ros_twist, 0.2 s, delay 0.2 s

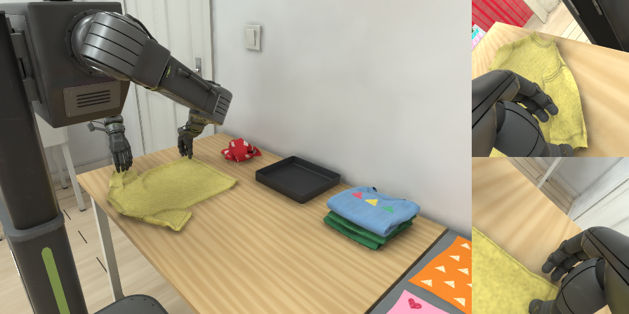R 448 179 785, -1 -5 -100, 5 100 -5, 30, tips 12 18 104, 18 61 105, 3 61 105, -11 61 102, -24 62 92. L 208 243 791, -1 -4 -100, 29 96 -4, 34, tips 12 -16 105, 18 -63 105, 3 -63 105, -11 -64 102, -23 -65 91. Base. Camera -183 -818 1311, 60 68 -42, 75 -66 -1

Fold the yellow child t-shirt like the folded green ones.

right_twist: {linear: {x: 0.002, y: 0.002, z: -0.024}, angular: {x: 0.00, y: 0.00, z: 0.00}}
right_gripper: {position: 0.028}
right_thumb: {thumb_x: 0.004, thumb_y: 0.009, thumb_z: 0.000}
right_index: {index_x: 0.000, index_y: -0.008, index_z: 0.000}
right_middle: {middle_x: 0.000, middle_y: -0.007, middle_z: 0.000}
right_ring: {ring_x: 0.000, ring_y: -0.009, ring_z: 0.000}
right_little: {little_x: 0.005, little_y: -0.006, little_z: 0.000}
left_twist: {linear: {x: 0.002, y: -0.002, z: -0.027}, angular: {x: 0.00, y: 0.00, z: 0.00}}
left_gripper: {position: 0.033}
left_thumb: {thumb_x: 0.000, thumb_y: 0.000, thumb_z: 0.000}
left_index: {index_x: 0.000, index_y: 0.010, index_z: 0.000}
left_middle: {middle_x: 0.000, middle_y: 0.010, middle_z: 0.000}
left_ring: {ring_x: 0.000, ring_y: 0.010, ring_z: 0.000}
left_little: {little_x: 0.000, little_y: 0.009, little_z: 0.000}
cmd_vel: {linear: {x: 0.000, y: 0.000}, angular: {z: 0.00}}
